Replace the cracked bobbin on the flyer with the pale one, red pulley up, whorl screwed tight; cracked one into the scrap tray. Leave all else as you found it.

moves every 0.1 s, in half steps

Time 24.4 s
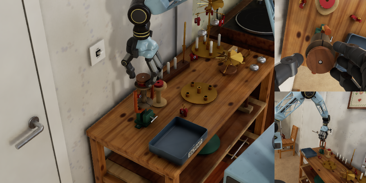C537 R497751613500600500592500462066t500454675i530532678m500544678r470533678e597629592

R500500500500558500500
R500500500500588500500
R499498498500600500500
R502500499500600500500
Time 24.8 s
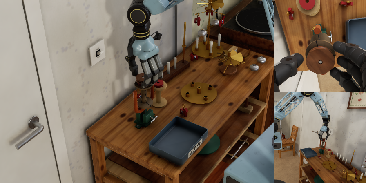C537 R497751613500600500561500421067t500454675i530532678m500544678r470533678e593624586

R500498500501600502500
R500498500501600502500
R499498498500600500500
R500500500500600500500
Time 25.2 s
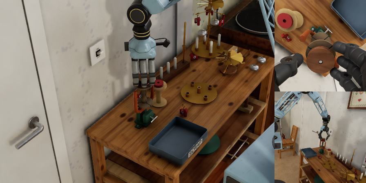C537 R497751613500600500496500400067t500454675i530532678m500544678r470533678e587619577

R500500500500600500500
R500500500500600500500
R500500500500600500500e477488474
R500500500500600500500
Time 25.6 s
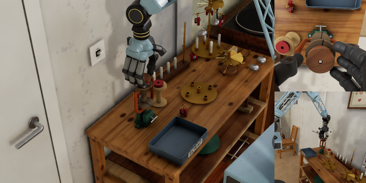C537 R497751613500600500432500427067t500454675i530533678m500544678r470533678e582616571

R502498499500600500500
R499498498500600500500
R497498499500600500500
R500500500500600500500
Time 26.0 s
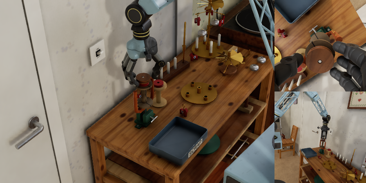C537 R497751613500600500401500488067t500454675i530533678m500544678r470533678e577613565

R500500500500600500500
R500500500500600500500
R500500500500600500500
R502500499500600500500
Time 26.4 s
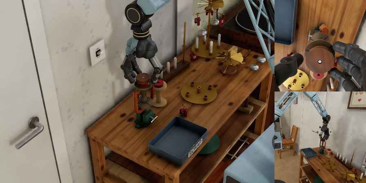C537 R497751613500600500417500555067t500454675i530533678m500544678r470533678e572612559

R500500500500600500500
R500500500500600500500
R500500500500600500500
R500500500500600500500
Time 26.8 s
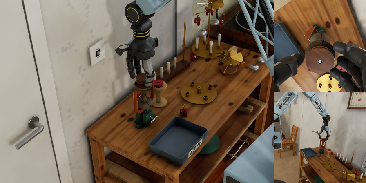C537 R497751614500600499472501596067t500454675i530533678m500544678r470533678e567612554

R499500498502600499500
R499500498502600499500
R500500500500600500500e483500478
R500498500500600500500
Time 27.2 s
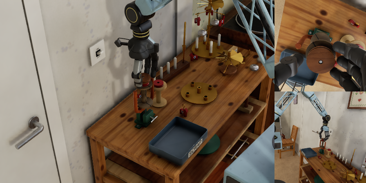C537 R497751613500600500533500595067t500454675i530533678m500544678r470533678e562612549

R501500502500600500500
R499500498500598500500
R500500500500600500500
R500500500500600500500
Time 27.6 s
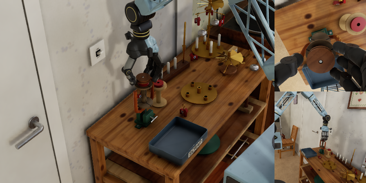C537 R497751613500600499586500552067t500454675i530533678m500544678r470533678e558612544

R500500500500600500500
R499500498500600500500
R500500500500600500500
R500500500500600500500
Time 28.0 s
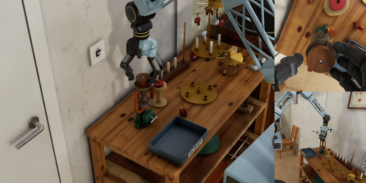C537 R497751613500600499597500475067t500454675i530533678m500544678r470533678e552613539

R500500500500600500500
R500500500499578498500e481506481
R500500500499542498500
hold
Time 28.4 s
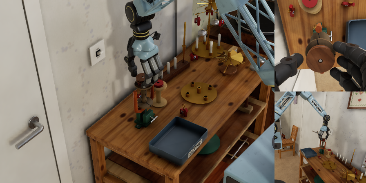C537 R496751613500600499572500430067t500454675i530533678m500544678r470533678e548614535

hold
hold
Rt500511500i500490500m500489500r500490500
Rt500513500i500493501r500493501
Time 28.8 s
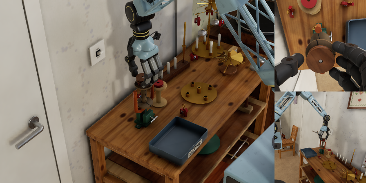C537 R496751613500600499570499429058t500458676i530528679m500539678r470528679e548614535

Ri500492501m500489500r500492501
Rt500507500i500491500m500490500r500491500
Rt500511500i500490499m500489499r500490499
Rt500515499i500489498m500487498r500491499
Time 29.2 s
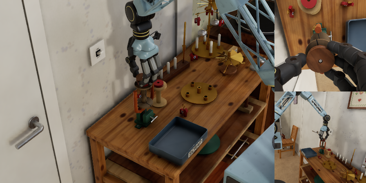C537 R497751613500600499571499429050t500462677i530521680m500536679r470519679e548614535

Rt500519498i500488498m500485497r500491499
Rt500522496i500487497r500489498
Rt500525493i500486495r500487496
Rt500525492i500485495r500486495
hold
R500502500500500500500
hold
R502502499500480500500t500504499i500494498m500497499r500493499
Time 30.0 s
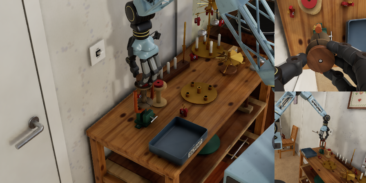C537 R496751613500600500571500429049t500464677i530520680m500536679r470517680e549614535

R502502499500442500500r500491499
R502502499500412500500
R501502502500400500500t500508497i500493497m500496498r500494497
R499502503500398500500t500519495i500488496m500491498r500490495
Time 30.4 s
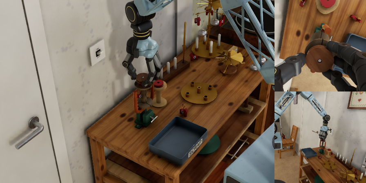C537 R497751613500600500596500472051t500461677i530520680m500536679r470515680e552613538

R499502503500398500500t500529491i500484494m500486497r500485493
R499500503501398502500t500532489i500482493m500485496r500483493
R501500502501398502500
R501500502501398502500t500530490
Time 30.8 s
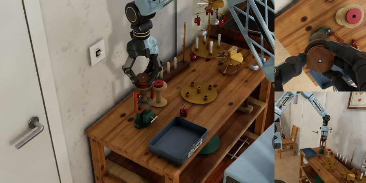C537 R497751613500600500591500541049t500463676i530519679m500535678r470515679e557612543

R499500503500398500500i500482493
R499500503500398500500
R499500503500398500500
R499500503501400502500e529498533
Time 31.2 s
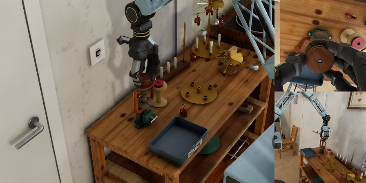C537 R497751613501600500542500591049t500463676i530519679m500535678r470515679e562612548

R499500503500400500500
R499500503500400500500
R499500503500398500500
R499500503498398501500
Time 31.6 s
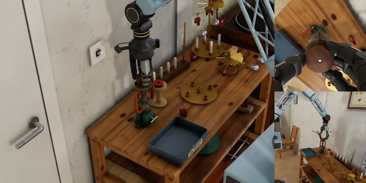C537 R497751614500600501473500596049t500463676i530519679m500535678r470515679e567611554

R499500503498400501500
R499500503500400500500
R498500501500400500500
R498500501500400500500
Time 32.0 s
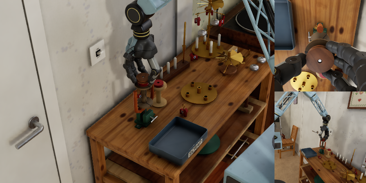C537 R497751614500600500417500556049t500463676i530519679m500535678r470514679e572612559

R499500503500400500500
R498500501500398500500
R498500501500398500500
R500500500500400500500e528510535
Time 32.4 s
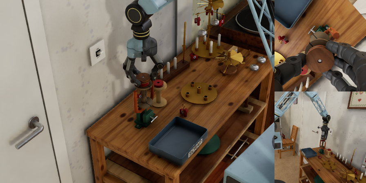C537 R496751614500600500400500498049t500463676i530519679m500535678r470514679e576613564

R500500500500400500500
R501500502499400498500
R501500502499400498500
R500500500500400500500
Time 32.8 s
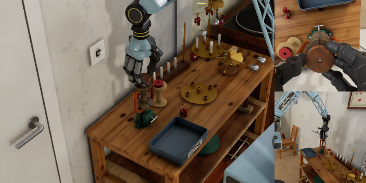C537 R496751613500600500431500428049t500463676i530519679m500535678r470514679e582616571

R501500502500400500500
R501500502502400499500
R501500502502400499500
R501500502500398500500
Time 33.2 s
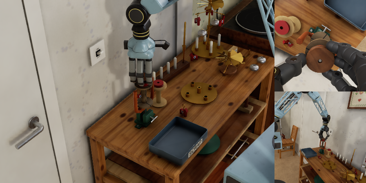C537 R496750613500600500494500400049t500463676i530519679m500535678r470515679e587618577

R501500502500398500500e532526542
R501500502500400500500
R501500502502400499500
R501500502502400499500
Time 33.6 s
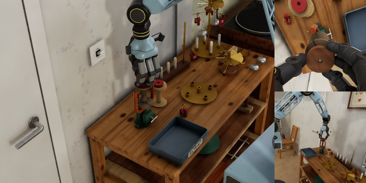C537 R496750613500600500560500420049t500463676i530519679m500535678r470515679e593624585

R503500503500400500500
R501500504500420500500
R501500504500458500500
hold
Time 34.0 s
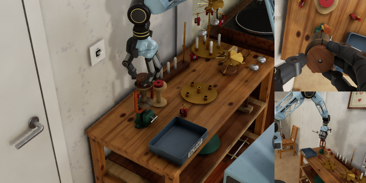C537 R497750613500600499593499462049t500463676i530519679m500535678r470515679e597628591

hold
Rt500503499i500508500m500509500r500508500
Rt500484500i500507499m500512500r500506499
Rt500480499i500506498m500512500r500507498
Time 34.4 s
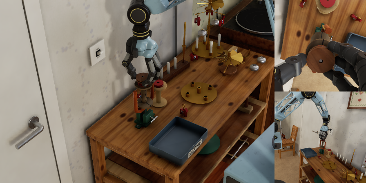C537 R496750613500600499593500463053t500463676i530522679m500539678r470518679e597628592

Rt500480499i500507498r500506498
Rt500496500i500508501m500500501r500508499
Rt500506500i500505502m500497500r500511501
Rt500509501m500496500r500513503
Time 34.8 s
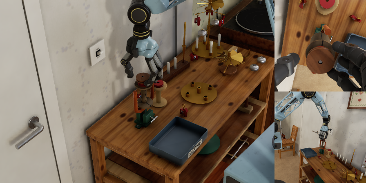C537 R497750614500600500593500462077t500446676i530531678m500547678r470526677e597628591

Rt500506500r500506501
Ri500500499m500499500r500501500
Rr500497499
hold
hold
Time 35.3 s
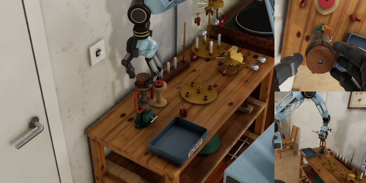C537 R497750613500600500592500462067t500453676i530532678m500544678r470533678e597628591

R500500500500538500500
R500500500500576500500
R499498498501598502500
R499498498500598500500e475472462
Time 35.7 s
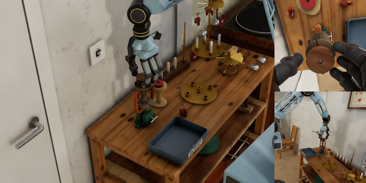C537 R497750613500600500562500422067t500453676i530532678m500544678r470533678e594624586

R500498500500598500500
R500500500500600500500
R500498500500600500500
R502498499500598500500
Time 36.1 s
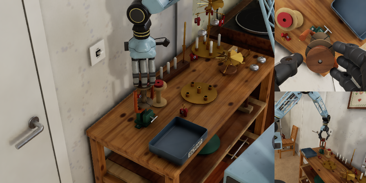C537 R497750613500600500498500400067t500453676i530532678m500544678r470533678e588619579

R500500500500598500500
R499500498500598500500
R499500498500598500500
R500500500500598500500
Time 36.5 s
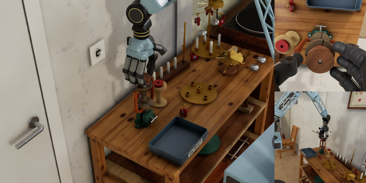C537 R497750613500600500435500424067t500453676i530532678m500544678r470533678e583616571

R500498500500600500500e477490474
R500498500500600500500
R501498502500598500500
R500500500500598500500
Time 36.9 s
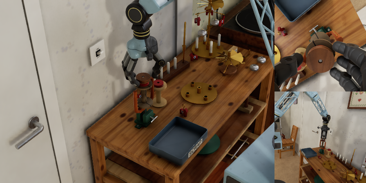C537 R497750613500600500401500484067t500453676i530532678m500544678r470533678e578614566

R499500498500598500500
R500500500500598500500
R500498500500598500500
R500498500500600500500
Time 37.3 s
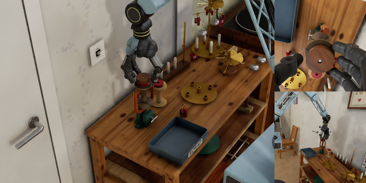C537 R497750613500600500414500550067t500453676i530532678m500544678r470533678e573612560

R500500500500600500500
R500500500500598500500
R500500500500598500500
R502500499500598500500
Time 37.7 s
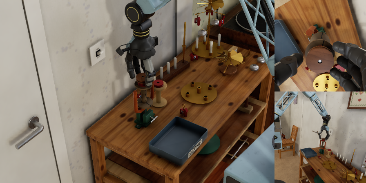C537 R497750613500600500466500594067t500453676i530532678m500544678r470533678e568611555

R502500499500598500500
R499500498500598500500
R499500498500600500500
R500500500500600500500
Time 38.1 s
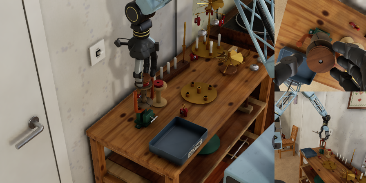C537 R497750613500600500526500597067t500453676i530532678m500544678r470533678e563611549

R500500500500598500500e481500481
R500498500500598500500
R500500500500598500500
R500500500500598500500
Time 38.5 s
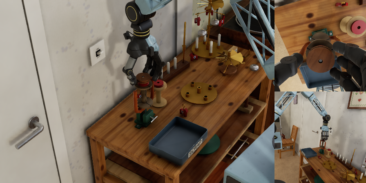C537 R497750613500600500586501551067t500453676i530532678m500544678r470533678e559611545

R500500500500598500500
R500500500500600500500
R500500500499600498500
R500500500499592498500
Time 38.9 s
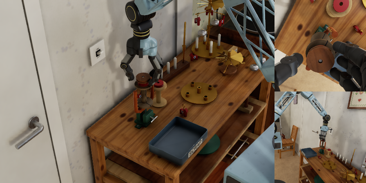C537 R497750613500600500600500492067t500453676i530532678m500544678r470533678e554612540

R500500500500560500500
hold
hold
hold
hold
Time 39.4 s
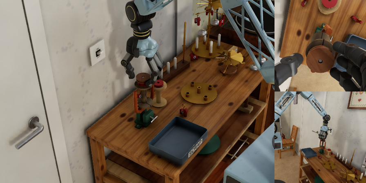C537 R497750613500600500594500466067t500453676i530532678m500544678r470533678e552613538

R500498500t500514500i500493501m500489500r500493501
hold
Ri500492501m500489500r500492501
Rt500508499i500490499m500491499r500490499
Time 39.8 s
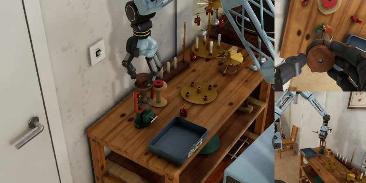C537 R497750613500600500594500467051t500463677i530526679m500537679r470526679e552613538

Rt500511498i500490499m500488498r500490499
Rt500515497i500489498m500486498r500491499
Rt500519496i500489498m500485497r500490498
Rt500522495i500488497r500489498
Rt500525493i500487496r500488497
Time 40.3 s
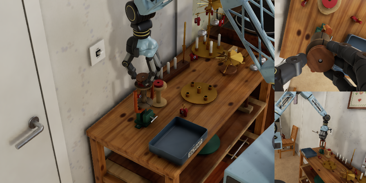C537 R497750613500600500594500467049t500463677i530520680m500536679r470518680e552613538

Rt500526492i500485495r500486496
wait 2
R500500500500462500500t500502499i500495498m500498499r500493498
R501500502502424499500r500491498
R501500502500404500500
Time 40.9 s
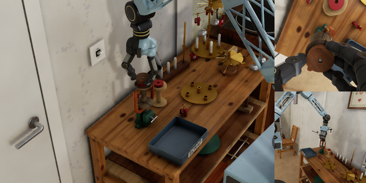C537 R497750613500600500600500490051t500461677i530520680m500536679r470517680e554612539

R501500502500402500500t500502499i500496498m500498499r500491498
R499500503500400500500t500504499i500495498r500495498e531496530
R499500503501400502500t500515497i500490497m500493499r500490496
R497500503501400502500t500525493i500485495m500488498r500486494
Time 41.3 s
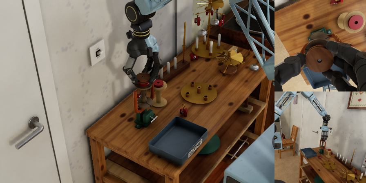C537 R497750613501600500583500555051t500461676i530519679m500535678r470515680e559612545

R497500503500400500500t500530491i500483494m500486497r500483493
R497500503500400500500
R497500503500400500500
R497500503501402502500t500528491
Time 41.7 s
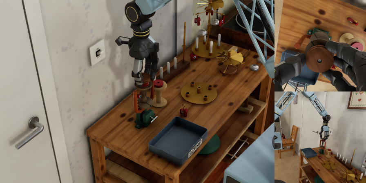C537 R497750614501600500537500593049t500462676i530518679m500534678r470514679e563611550

R497500503500402500500
R497500503498400501500
R497500503498400501500
R497500503500400500500
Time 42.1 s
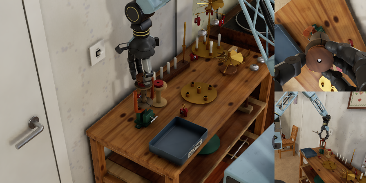C537 R497750614500600500461500592049t500462676i530518679m500534678r470514679e568612554

R497500503500400500500
R496500501500402500500
R498500501498402501500e527506533
R498500501500400500500
